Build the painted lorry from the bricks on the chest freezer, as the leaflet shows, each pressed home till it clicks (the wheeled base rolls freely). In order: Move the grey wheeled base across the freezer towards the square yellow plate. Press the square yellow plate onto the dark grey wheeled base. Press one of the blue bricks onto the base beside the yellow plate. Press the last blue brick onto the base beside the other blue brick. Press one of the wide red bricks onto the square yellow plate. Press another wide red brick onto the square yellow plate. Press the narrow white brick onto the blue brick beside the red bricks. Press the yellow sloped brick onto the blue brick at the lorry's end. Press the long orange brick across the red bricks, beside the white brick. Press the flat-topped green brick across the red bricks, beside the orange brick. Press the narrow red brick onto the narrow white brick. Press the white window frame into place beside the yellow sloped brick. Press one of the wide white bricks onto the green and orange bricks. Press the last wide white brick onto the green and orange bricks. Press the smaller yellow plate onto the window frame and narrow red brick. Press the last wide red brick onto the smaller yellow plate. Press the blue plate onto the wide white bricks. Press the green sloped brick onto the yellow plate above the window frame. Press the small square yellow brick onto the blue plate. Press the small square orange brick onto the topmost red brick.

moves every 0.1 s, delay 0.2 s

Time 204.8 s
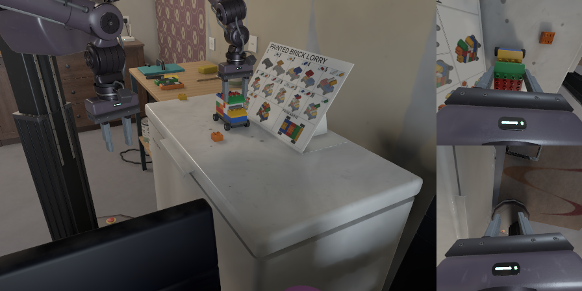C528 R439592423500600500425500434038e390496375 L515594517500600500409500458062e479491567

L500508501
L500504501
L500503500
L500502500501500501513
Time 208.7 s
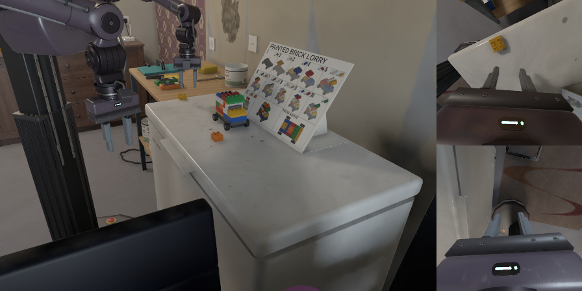C528 R439592423500600500425500434038e389496375 L468603583500600500600500504044e421507627

L493513511500485500500
L497508504500493501500
L499504500
L501502498500499500500
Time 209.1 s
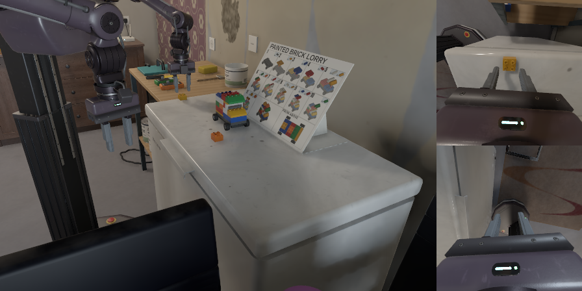C528 R439592423500600500425500434038e389496375 L461610592500600500591500541044e411507629

L501501498
hold
hold
hold
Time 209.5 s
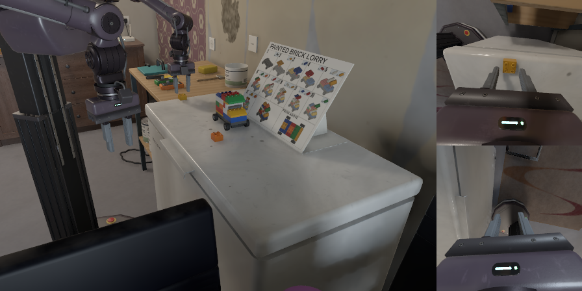C528 R439592423500600500425500434038e389496375 L461611592500600500590500544044e411507629

L501504498
L501507498
L501511498
L501513499501500500500
L501512499
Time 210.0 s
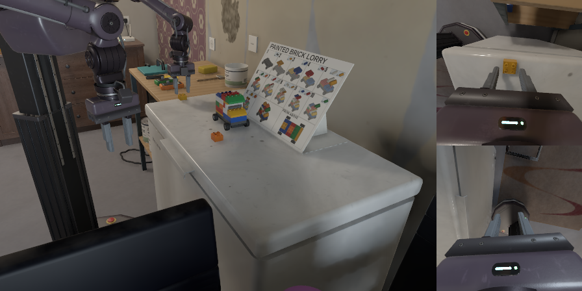C528 R439592423500600500425500434038e389496375 L461612592500600500590500543044e412507629

L500509498500500500475
L500506498
L501504498
hold
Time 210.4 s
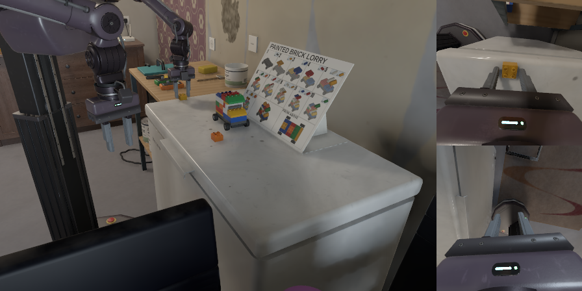C528 R439592423500600500425500434038e389496375 L461617592500600500590500543044e415507628

hold
hold
hold
hold
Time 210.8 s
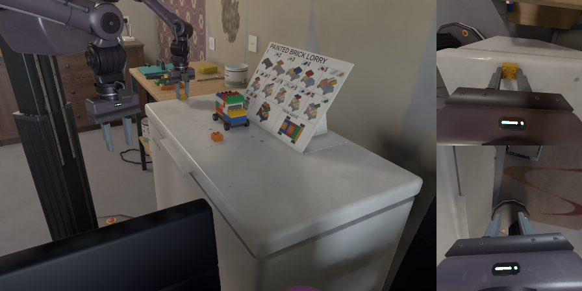C528 R439592423500600500425500434038e389496375 L461618592500600500590500543031e415507628

L501497498
L501492497
L504482494
L509472488
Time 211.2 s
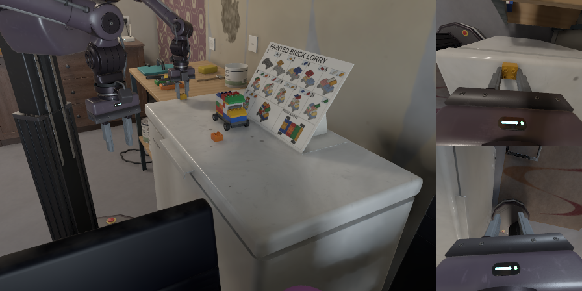C528 R439592423500600500425500434038e389496375 L461616592500600500590500543030e415507628

L517467477
L526466467500501501500
L534468458
L538471452
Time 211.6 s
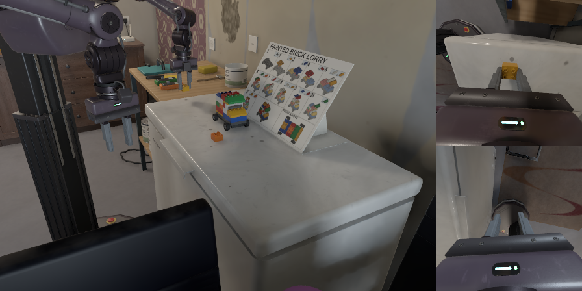C528 R439592423500600499425500434038e389496375 L466604585500600500590500543030e416506628

L539473450
L539475449500501500500
L539480449e543489472
L539486449e541482467
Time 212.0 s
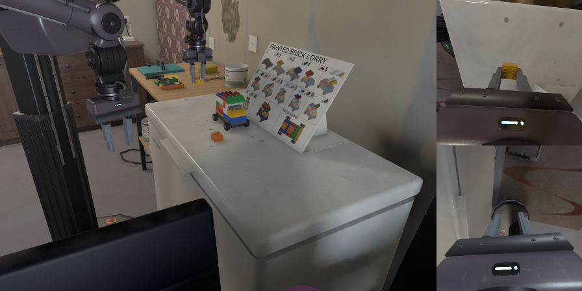C528 R439592423500600500425500434038e390496375 L482591565499600500591500542030e440504621

L538495451e536478464
L536502454e530481463
L530507462e521487469
L523509472e513494478
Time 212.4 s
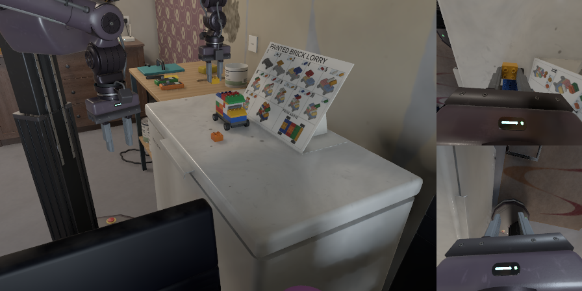C528 R439592423500600499425500434038e390496375 L497585547499600500591501542030e462496603

L514509483
L506507492
L503506497
L501505498500501500500
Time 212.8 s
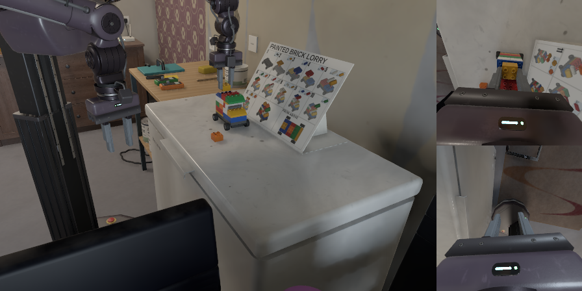C528 R439592423500600500425500434038e389496375 L507589534499600500591501542030e472493589

L501505498
hold
hold
hold
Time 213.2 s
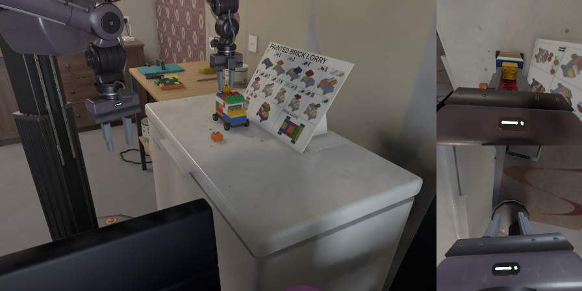C528 R439592423500600499425500434038e389496375 L508590534500600500591500541030e472494588

hold
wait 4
L501502499
L501503499
hold
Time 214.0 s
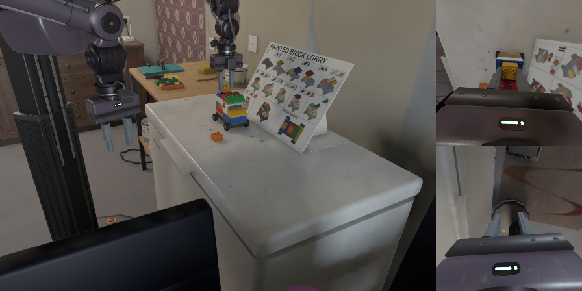C528 R439592423500600500425500434038e389496375 L508590534500600500591500541030e472494588

L501503499
L501503499
L501503499
L501503499
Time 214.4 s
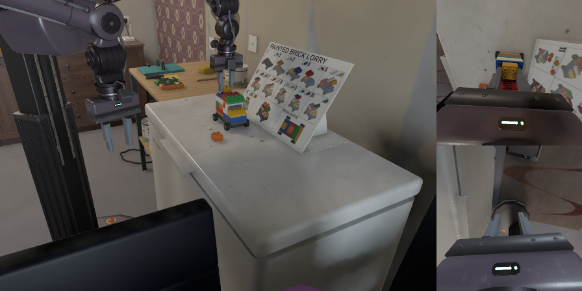C528 R439592423500600500425500434038e389496375 L508591534500600500591500541030e472494588

L501504498
L501506498
L500508499
L500510499
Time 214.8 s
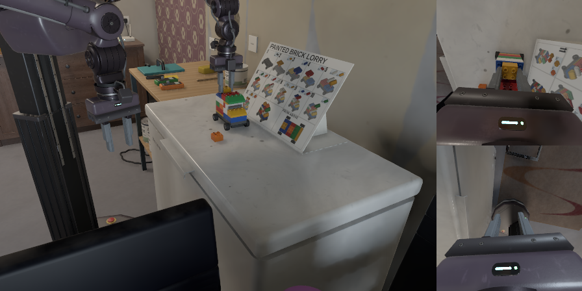C528 R439592423500600500425500434038e389496375 L508591534500600500591500541030e472495588

L500510499
L500510500
L500512500
hold
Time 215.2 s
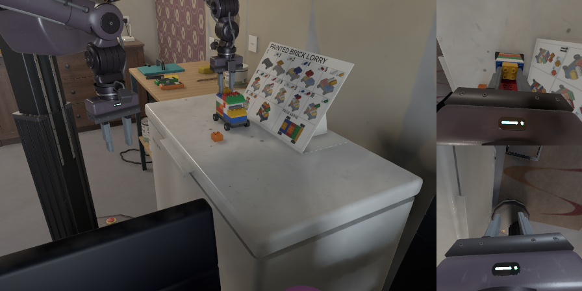C528 R439592423500600500425500434038e390496375 L508592533500600500591500541030e473495587

hold
hold
L500508501
L499504501
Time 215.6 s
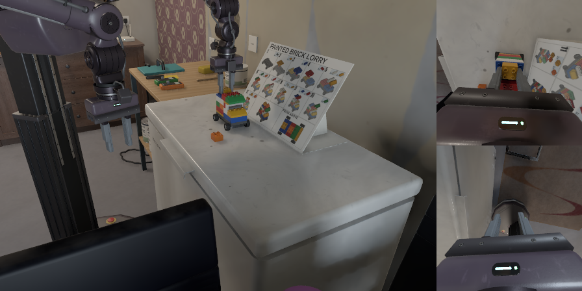C528 R439592423500600500425500434038e390496375 L508592533500600500591500541030e473495587

L500503500
L500502499500499500513
hold
hold
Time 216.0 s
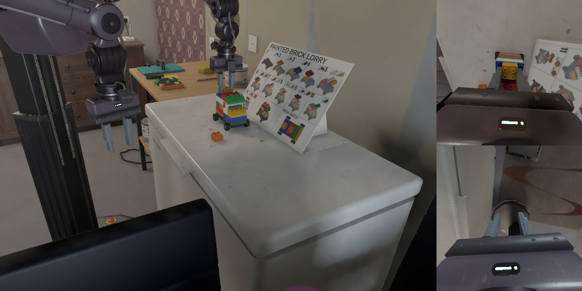C528 R439592423500600500425500434038e390496375 L508592534500600500591500541030e472495588

hold
hold
hold
hold
hold
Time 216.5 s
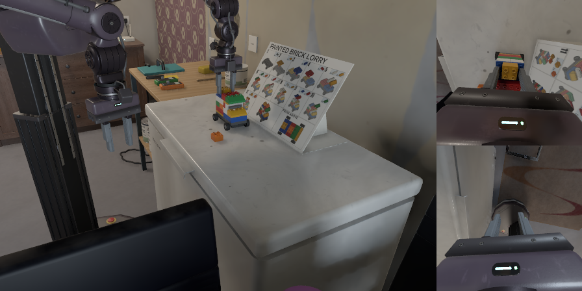C528 R439592423500600500425500434038e389496375 L507592534500600500591500542043e472495588

L501497498
L501492497
L500483492
L498475485
L496477472e501481491
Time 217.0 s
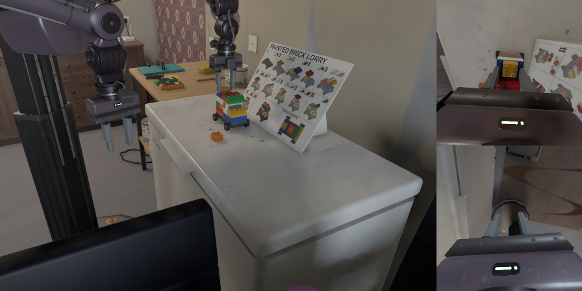C528 R439592423500600500425500434038e389496375 L507590534500600500591500542043e472495588

L493485458e505480480
L491499447e510491468
L490512441e512504462
L490523441500499500500e511511460
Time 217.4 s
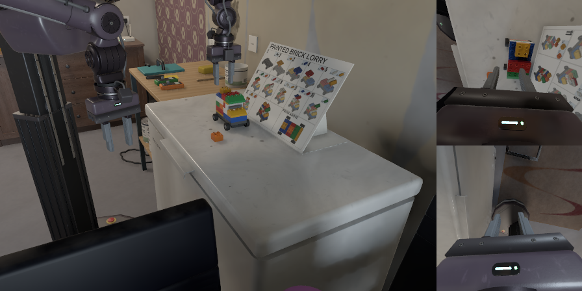C528 R439592423500600499425500434038e389496375 L505581519500600500591500542043e475488580

L491531446e508516462
L493535458500499500500e505518470
L495536470e502517479
L498536484e501521492
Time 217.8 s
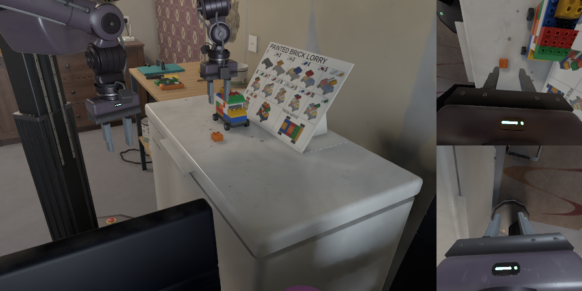C528 R439592423500600500425500434038e390496375 L500591495500600500590500543043e480492558

L500535493
L502529497499500500500
L501524499
L501516499
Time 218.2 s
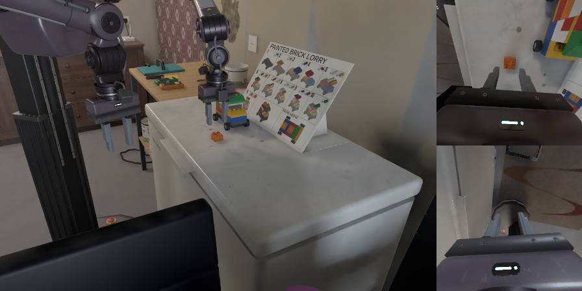C528 R439592423500600500425500434038e389497375 L499606489500600500590500543043e481502549

L501508498
L501504499
hold
hold
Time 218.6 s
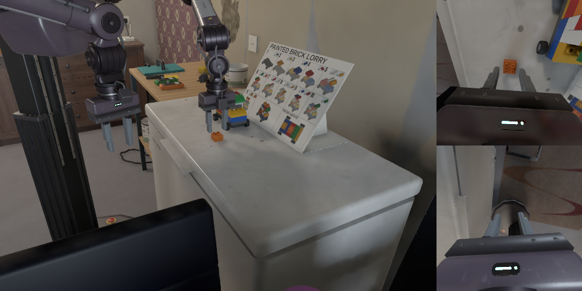C528 R439592423500600500425500434038e389497375 L499611489500600500590500543043e481506548

hold
L501505498
L502508498
L502512499
L501514499
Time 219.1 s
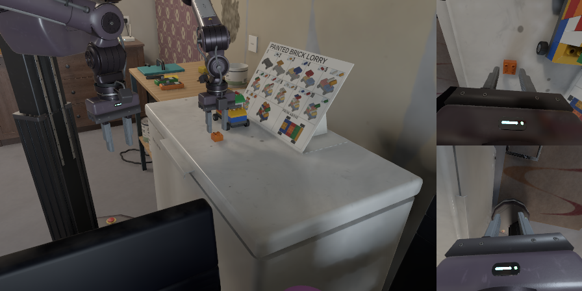C528 R439592423500600500425500434038e389497375 L499611489500600500590500543043e481507548

L500513499
L501510499501500500476
L502507498
L501505498
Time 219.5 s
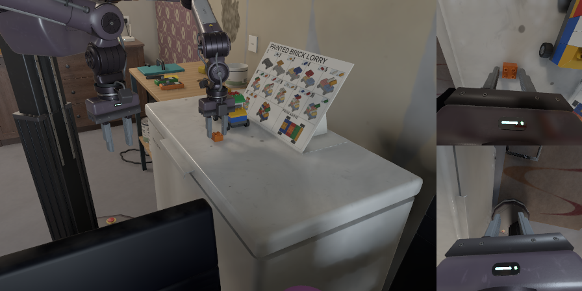C528 R439592423500600500425500434038e389497375 L499616489500600500590500543043e480510547

hold
hold
hold
hold
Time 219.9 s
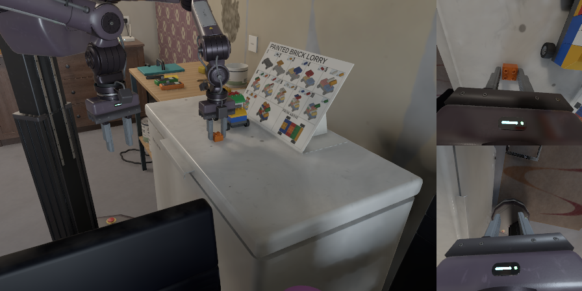C528 R439592423500600500425500434038e389497375 L499618489500600501590500543031e480511546

hold
L501498499
L501493499
L500481501
L497469504e503476523
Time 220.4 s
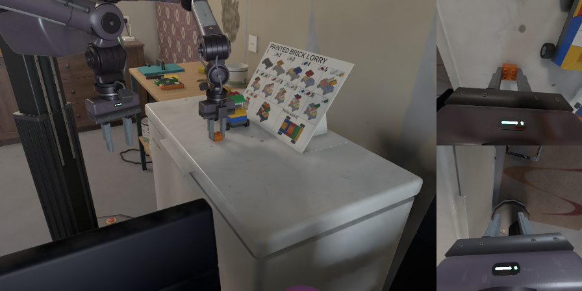C528 R439592423500600500425500434038e389497375 L499617489500600500590500543030e480511546

L493460513e502469535
L490457524e499469546
L495456536e494469556
L504457544500501501500
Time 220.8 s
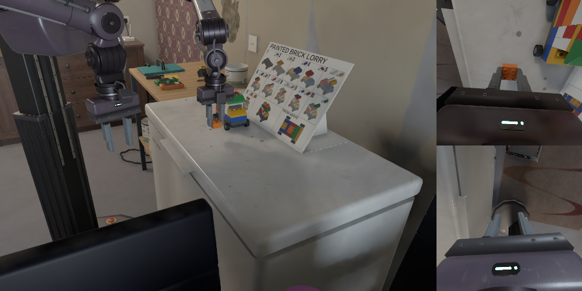C528 R439592423500600500425500434038e390496375 L498607491500600500590500543030e481502553

L519467545
L531479543
L535494535501501500500
L533505524501501500500
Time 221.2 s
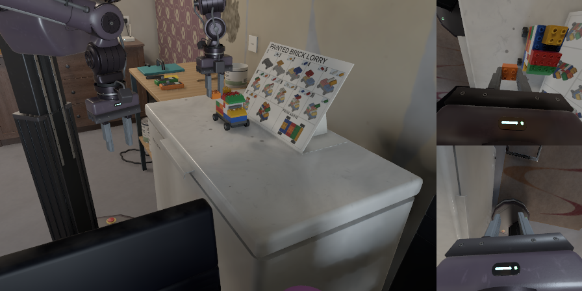C528 R439592423500600500425500434038e390497375 L499586511500600499591500542030e478492573

L522509513
L511507505
L504505501
L501505500
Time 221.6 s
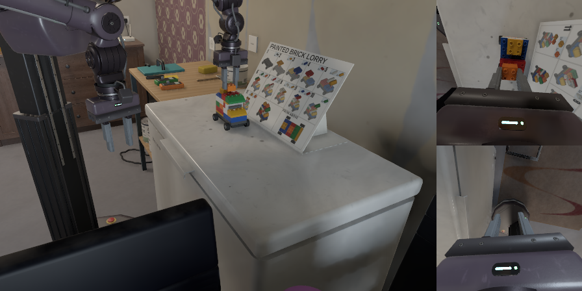C528 R439592423500600500425500434038e389497375 L511585523499600500591501542030e476492578

L501505499
hold
hold
L501502498
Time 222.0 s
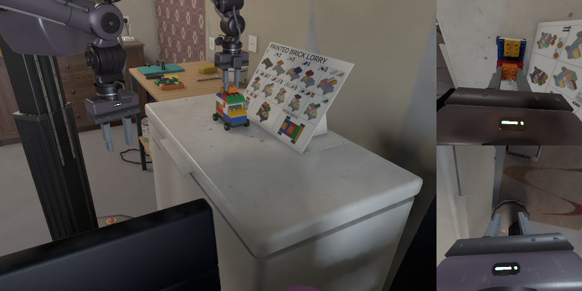C528 R439592423500600500425500434038e389497375 L512587524500600500591500542030e476493578

hold
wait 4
L502502499
L503502499
L502503499e497497508
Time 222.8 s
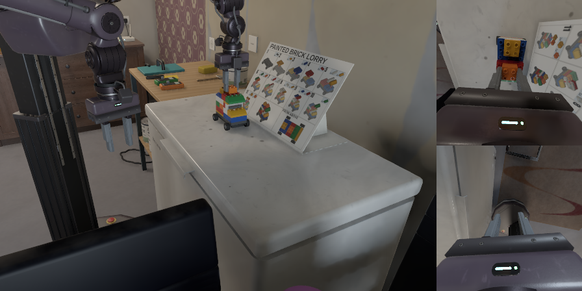C528 R439592423500600500425500434038e389497375 L512587524500600500591500542030e476493578

Le497497508
L501503498
hold
L501503499
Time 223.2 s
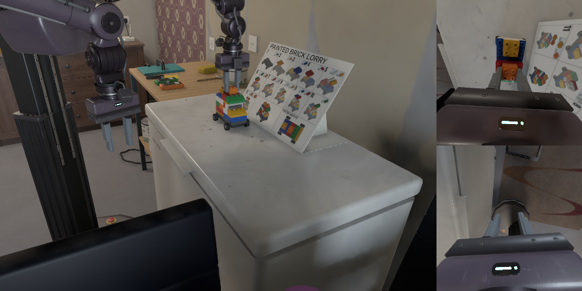C528 R439592423500600500425500434038e389496375 L513588524500600500591500542030e476492577

L502504499
L501506499
L501508499
L501510499
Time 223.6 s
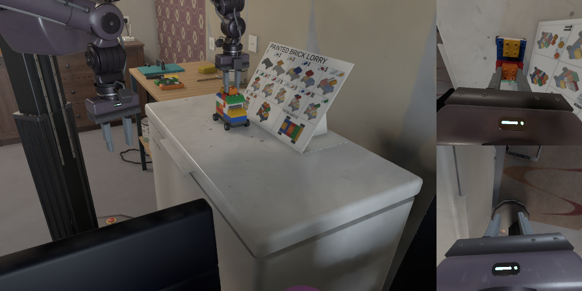C528 R439592423500600500425500434038e390496375 L512588524500600500591500542030e476493577

L501510499
L501510500
L501511500
hold
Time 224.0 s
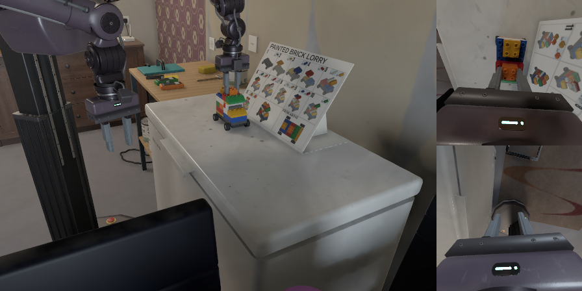C528 R439592423500600500425500434038e390496375 L513589523500600500591500542030e477493577

hold
hold
L501507501
L501504501
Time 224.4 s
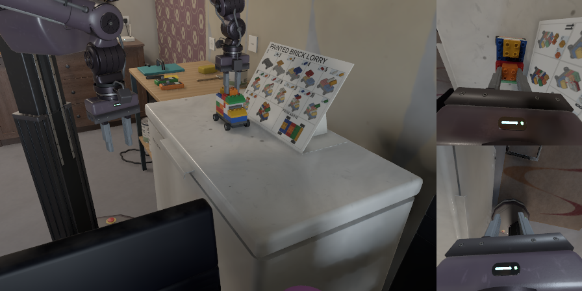C528 R439592423500600500425500434038e390496375 L513589523500600500591500542030e477493577

L501503500
L501502500500500500513
hold
hold
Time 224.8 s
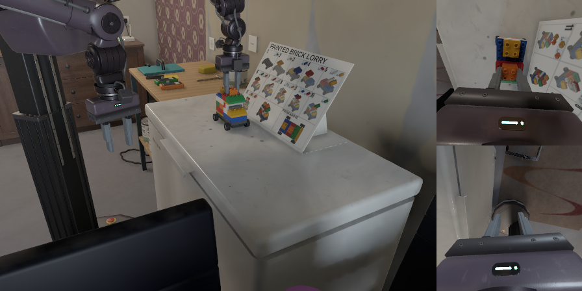C528 R439592423500600500425500434038e390496375 L513589523500600500591500542030e477493577

hold
L501501498
hold
hold
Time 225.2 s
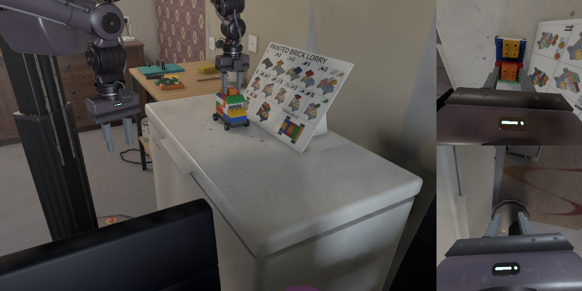C528 R439592423500600500425500434038e390496375 L513589524500600500591500542043e476493578

hold
L501498499
L500493499
L496484501
L489478503500500500540
